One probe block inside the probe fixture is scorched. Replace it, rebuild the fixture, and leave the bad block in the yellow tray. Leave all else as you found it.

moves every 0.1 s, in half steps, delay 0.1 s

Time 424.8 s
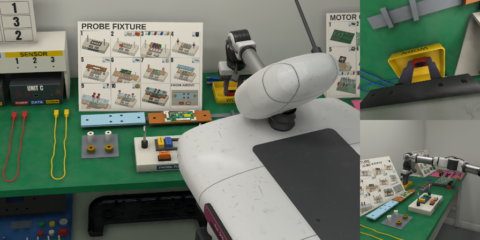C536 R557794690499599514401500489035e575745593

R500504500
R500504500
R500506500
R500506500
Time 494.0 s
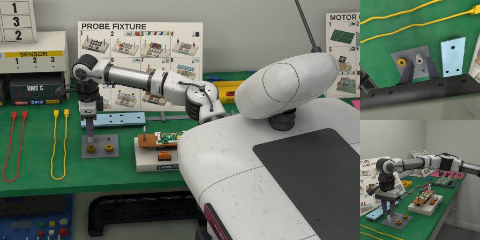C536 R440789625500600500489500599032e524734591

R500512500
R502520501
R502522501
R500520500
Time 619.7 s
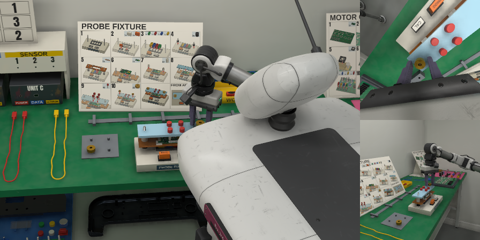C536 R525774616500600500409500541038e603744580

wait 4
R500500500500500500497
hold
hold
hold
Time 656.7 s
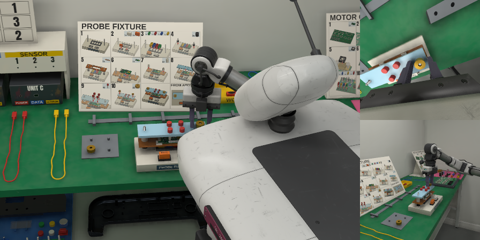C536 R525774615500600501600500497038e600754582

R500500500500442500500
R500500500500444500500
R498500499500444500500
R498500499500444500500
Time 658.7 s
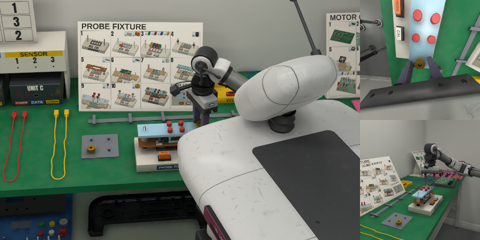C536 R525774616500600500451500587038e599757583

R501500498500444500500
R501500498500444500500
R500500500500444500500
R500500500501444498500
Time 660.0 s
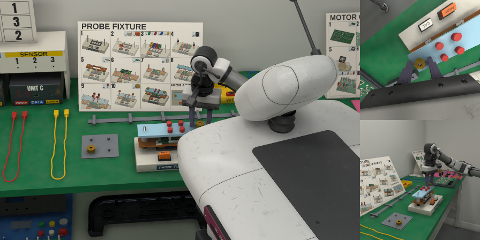C536 R525774616501600500402501519038e599756583

R500500500500500500497
hold
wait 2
R500500500500500500497
R500500500500500500497
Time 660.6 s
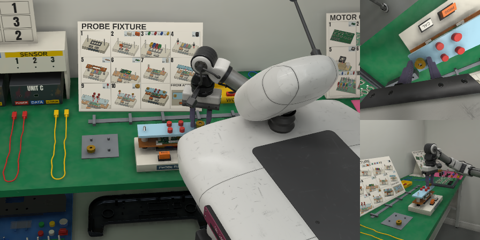C536 R525774615501600500402501519034e599756583

R500500500500500500497
R500500500500500500497
R500500500500500500497
R500500500500500500497
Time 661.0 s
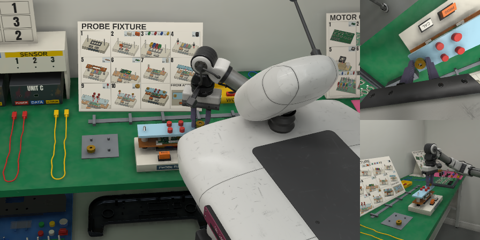C536 R525774615501600500402501519028e599756583

R500500500500500500497
R500500500500500500497
R500500500500500500497
hold
R500500500500500500497
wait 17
R500500500500508500500
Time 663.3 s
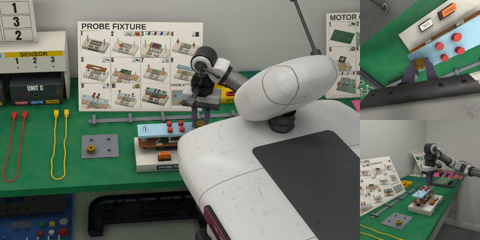C536 R525774615501600500402501519024e599756583

R500500500500534500500
R500500500500560500500
R500500500502572501500
R500500500502574501500
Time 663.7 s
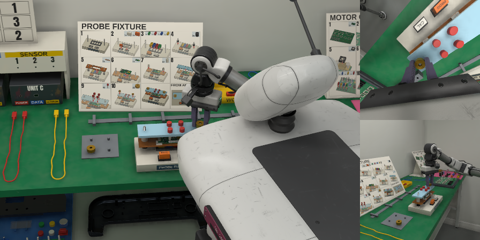C536 R525774615501600500409501541024e599755583

R500500500500574500500
R500500500499574502500
R500500500500574500500
R500500500500574500500
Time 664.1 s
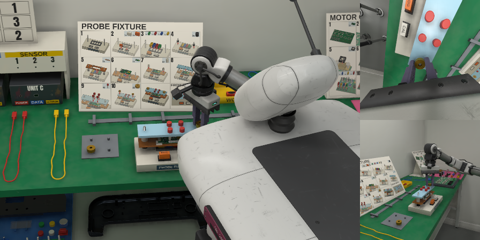C536 R525774615500600500444500583024e601753582

R500500500502574501500
R500500500502574501500
R500500500500576500500
R500500500500576500500
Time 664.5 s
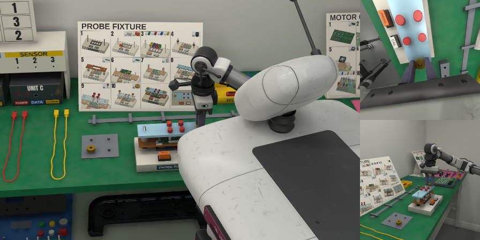C536 R525774615500600500495500600024e601751581

R500500500500574500500
R500500500502574501500
R500500500502574501500
R500500500500574500500
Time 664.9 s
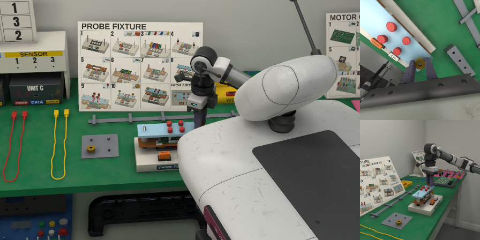C536 R525774615500600501549500587024e602748580

R500500500500574500500
R500500500500574500500
R500500500500574500500
R500500500500574500500
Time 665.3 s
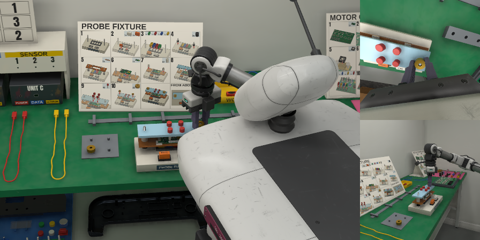C536 R525775615500600501587500549024e603744580

R500500500500574500500
R500500500502574501500
R500500500502574501500
R500500500500574500500
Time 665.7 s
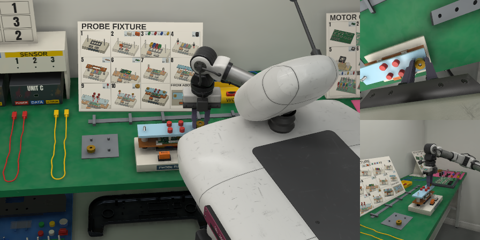C536 R525775616500600501600500496024e604741579

R500500500499576502500
R500500500500576500500
R500500500500568500500
R500500500500540500500
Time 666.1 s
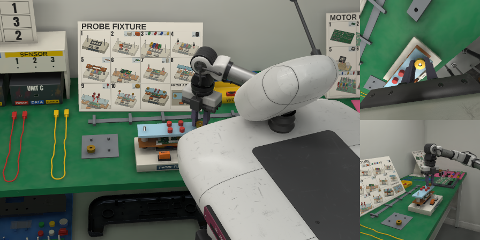C536 R525775616500600501582500443024e604736577

hold
hold
R500500500500500500514
hold
hold
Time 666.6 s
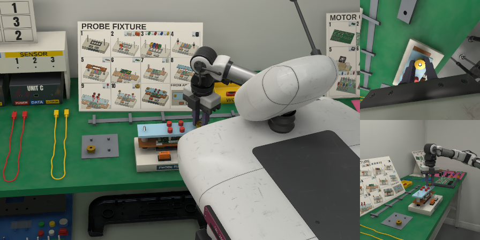C536 R525775615500600501571500429024e604735577

hold
hold
hold
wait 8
R500500500500494500500
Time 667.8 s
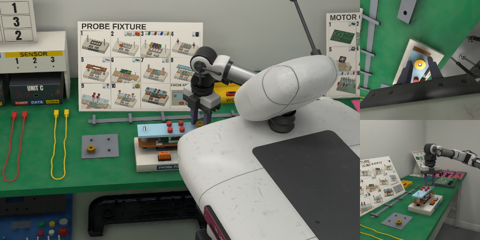C536 R525775615500600501571500429038e604735577

R500500500500472500500
R500500500500450500500
R500500500500438500500
R500500500500436500500
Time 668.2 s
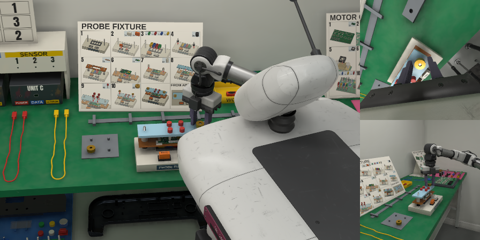C536 R525775616500600501583500444038e604736577

R500500500500438500500
R500500500500438500500
R498500499501438498500
R498500499501438498500
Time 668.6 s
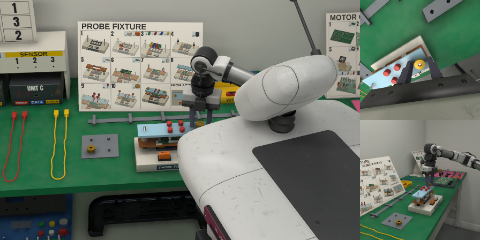C536 R525775616500600501599500488038e604739578

R500500500500438500500
R500500500498438499500
R500500500500438500500
R500500500500438500500
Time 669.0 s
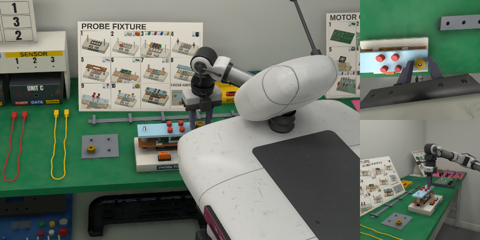C536 R525775615500600501594499534038e604741579

R502500501500438500500
R500500500500438500500
R500500500500438500500
R499500502500438500500
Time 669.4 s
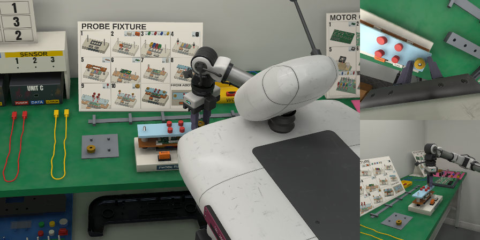C536 R525775615500600501569500572038e604744579

R499500502500438500500
R500500500500438500500
R500500500501438498500
R500500500501438498500
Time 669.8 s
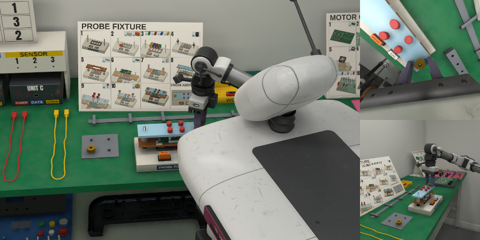C536 R525775616499600501529500596038e603746580

R500500500498438499500
R500500500498438499500
R500500500500438500500
R501500498500438500500
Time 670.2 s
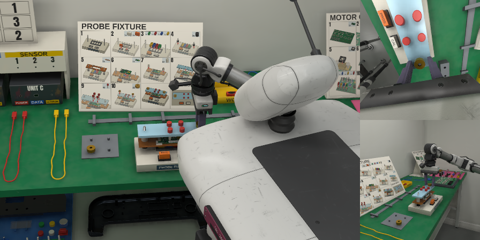C536 R525774616500600500483500599038e602747580

R501500498500438500500
R498500499500438500500
R498500499500442500500
R500500500500466500500
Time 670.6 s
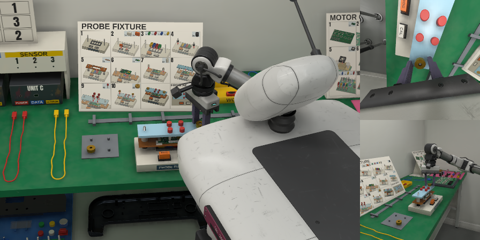C536 R525774615500600500441499581038e602749581

hold
hold
R500502500500500500500
hold
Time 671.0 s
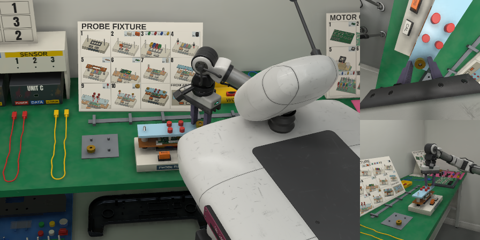C536 R525774615500600500429499571038e602750581

hold
hold
R500500500500500500497
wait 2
R500500500500500500497
R500500500500500500497
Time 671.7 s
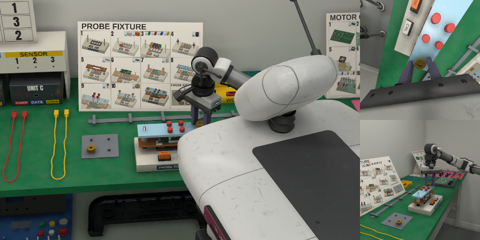C536 R525775615500600500429499570035e602750581

R500500500500500500497
R500500500500500500497
R500500500500500500497
R500500500500500500497
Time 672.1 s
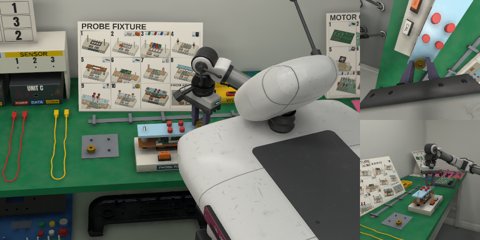C536 R525775615500600500429499570029e602750581

R500500500500500500497
R500500500500500500497
R500500500500500500497
hold
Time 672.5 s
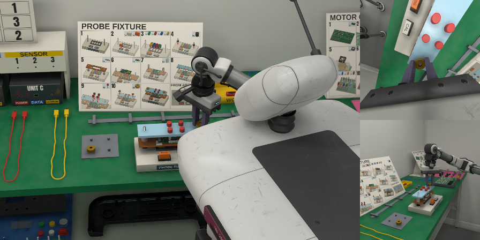C536 R525775615500600500429499570024e602750581

R500500500500500500497
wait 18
R500500500500508500500
R500500500500536500500
R500500500500564500500
R500500500500578500500
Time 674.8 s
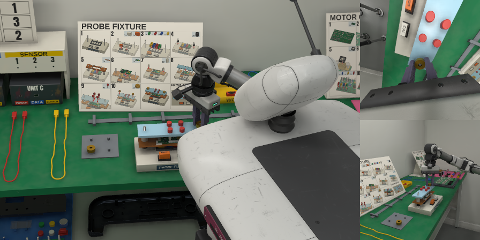C536 R525775615500600500443499582024e602749581

R500500500500582500500
R500500500500582500500
R500500500500580500500
R500500500500580500500
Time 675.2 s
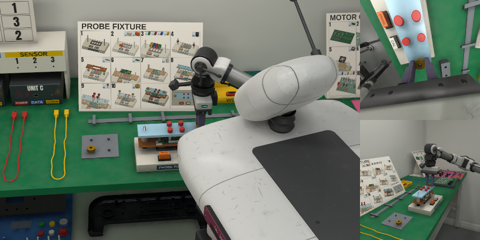C536 R525775615500600501499499600024e603746580

R500500500500582500500
R500500500500576500500
R500500500502556501500
R500500500502538501500
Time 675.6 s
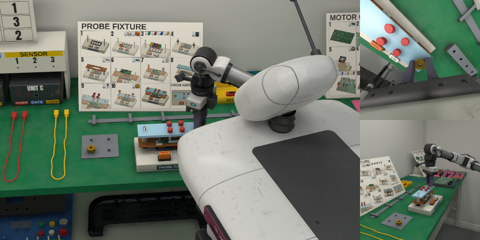C536 R525775616500600500552500586027e603742579

R500500500500530500500
R500500500500528500507
R500500500500528500500
R500500500500526500500
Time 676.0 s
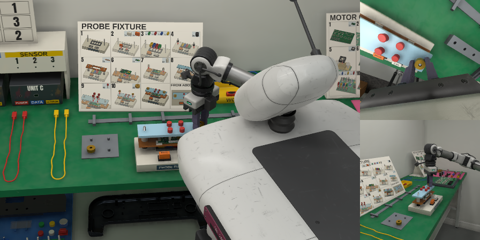C536 R525775616500600501569499572026e604741578

R500500500500526500500
R500500500500526500500
R500500500500532500507
R500500500500552500500
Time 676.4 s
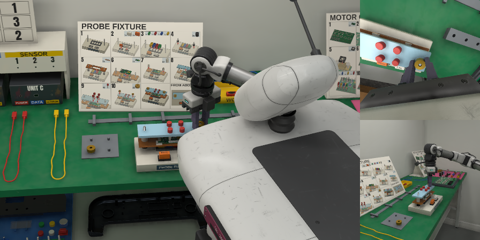C536 R525775616500600501582500557025e604739578

R500500500500570500507
R500498500502578501500
R500498500502582501507
R500500500500582500500
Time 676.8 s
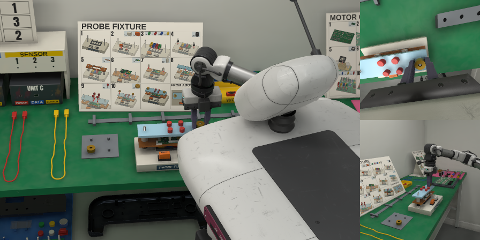C536 R525775616500600501600500509027e604736577

R500500500500576500500
R500500500500556500507
R500500500500536500500
R500500500500528500500
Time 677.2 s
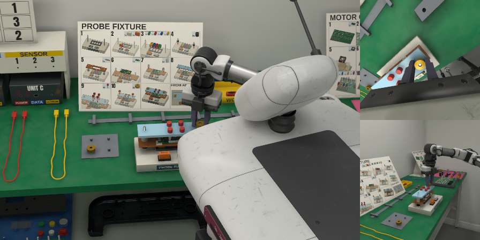C536 R525775616500600501593500462026e605731575

R500500500500528500500
R500500500500528500500
R500500500500528500500
R500500500500528500500
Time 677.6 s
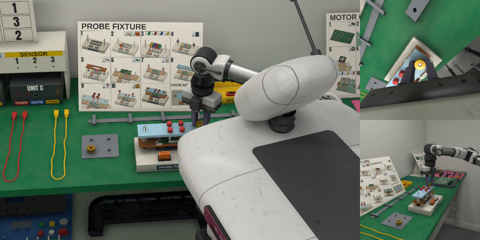C536 R525775616500600501583500445026e605730575

R500500500500528500500
R500500500500524500500
R500500500500514500500
hold
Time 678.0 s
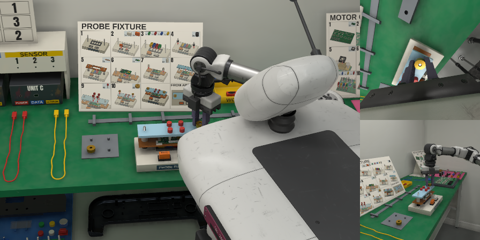C536 R525775616500600501572500430026e605728574

hold
R500500500500500500515
R500500500500500500513
hold
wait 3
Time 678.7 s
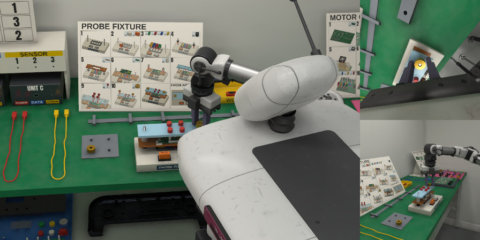C536 R525775616500600501571500430038e605727574

hold
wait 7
R500500500500494500500
R500500500500472500500
R500500500500450500500
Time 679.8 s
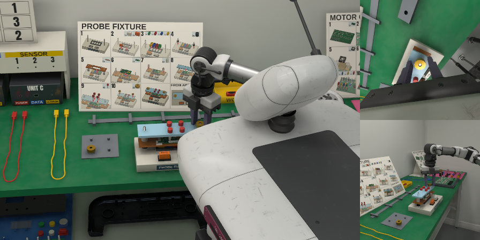C536 R525775616500600501574500433039e605728574

R500500500500438500500
R500500500500436500500
R500500500500438500500
R500500500500438500500
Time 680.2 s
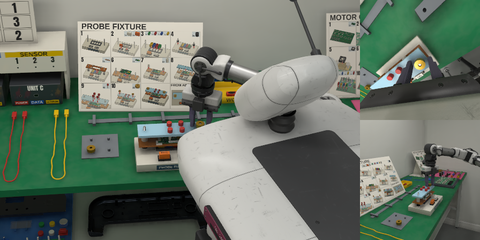C536 R525775616500600501596500472039e605731575

R498500499500438500500
R498500499501438498500
R500500500501438498500
R500500500500438500500
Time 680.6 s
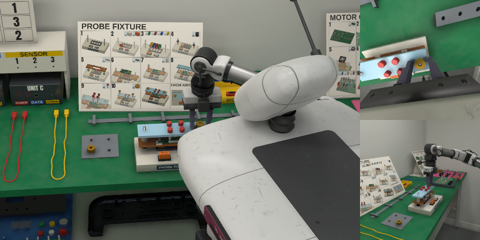C536 R525775615500600501598500518039e605734576

R500500500498438499500
R499500502498438499500
R499500502500438500500
R500500500500438500500
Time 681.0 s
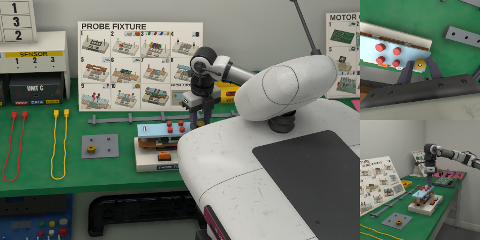C536 R525775616500600500580500560039e604737577

R501500498500438500500
R502500501500438500500
R502502501500438500500
R500500500500438500500
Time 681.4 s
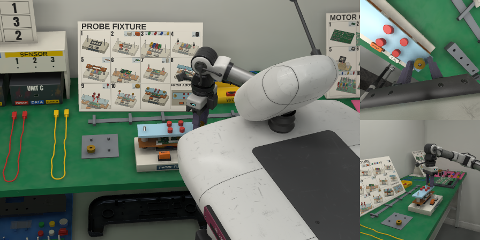C536 R525775616500600501545500589039e604740578

R500500500500438500500
R500500500500438500500
R500500500500438500500
R498500499500438500500
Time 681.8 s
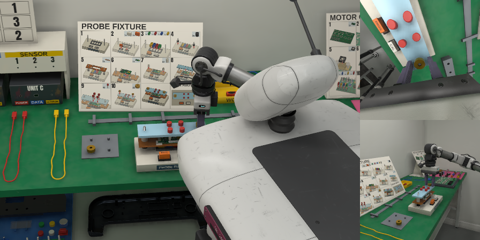C536 R525775616499600500500500600039e604743579

R498500499501438498500
R500500500501438498500
R500500500500438500500
R500500500498438499500
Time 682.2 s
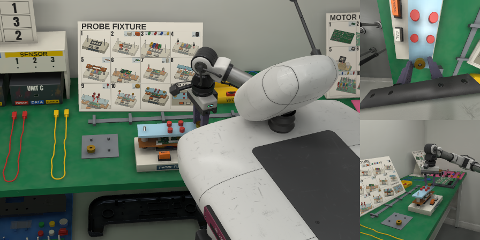C536 R525775616500600501455499589039e603745579

R500500500498444499500
R500500500500466500500
R500500500500488500500
hold
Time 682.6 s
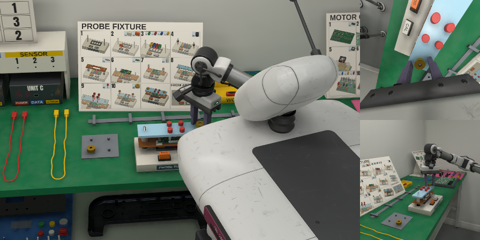C536 R525775615500600500429500570039e603746580

hold
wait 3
R502500501500500500497
hold
hold
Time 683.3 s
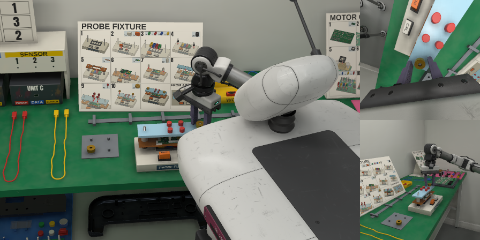C536 R525775616500600500429500570039e603746580

R500500500500500500497
R500500500500500500497
R500500500500500500497
R500500500500500500497
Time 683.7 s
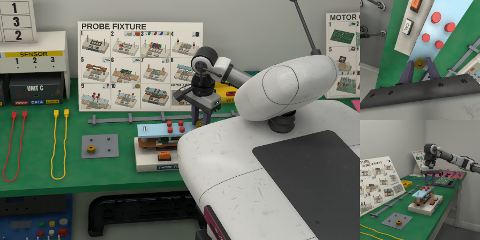C536 R525775616500600500429500570032e603746580

R498500499500500500497
R498500499500500500497
R500500500500500500497
R500500500500500500497
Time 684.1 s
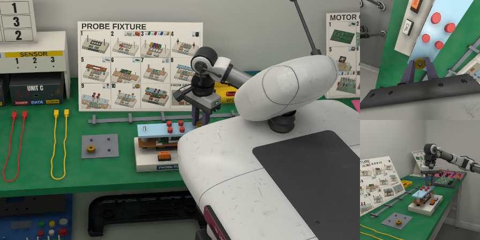C536 R525775615500600500429500570026e603746580

hold
R500500500500500500497
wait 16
R500500500500508500500
R500500500500536500500
R500500500502564501500
R500500500502578501500
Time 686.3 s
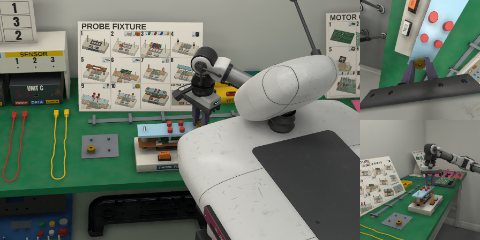C536 R525775615500600500437500578026e603746580

R500500500500582500497
R500500500499582502500
R500500500502576501500
R502500501502556501500
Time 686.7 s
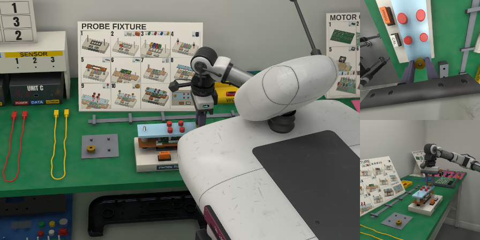C536 R525775615500600500491500600027e604742579

R500500500500538500507
R500500500500528500507
R500500500500526500507
R500500500500528500500
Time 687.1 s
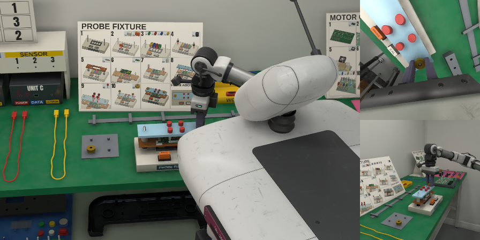C536 R525775615500600500524500597025e604740578

R500500500500528500500
R500500500502528501500
R500500500502528501500
R500500500500528500507
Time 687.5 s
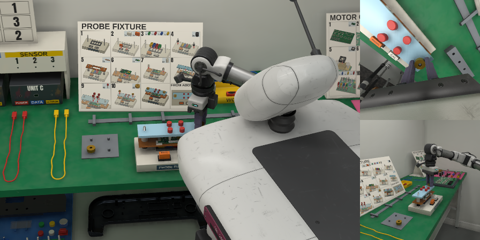C536 R525775615500600501542500591026e605739578

R500500500500528500500
R500500500500528500500
R502500501500526500500
R499500502500526500500
